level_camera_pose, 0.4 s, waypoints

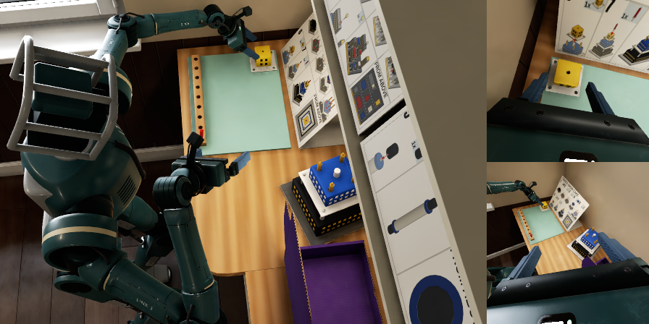R -65 1107 668, 41 56 72, 91 -33 -26, 110. L 14 1533 1362, 62 78 6, 10 0 -99, 74. Base. Camera 1623, -1 86 51, 100 1 0
R484777417541556572591467474110 L504883590562578506510500401074 B500500500

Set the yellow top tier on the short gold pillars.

L513896591562578506510500400074
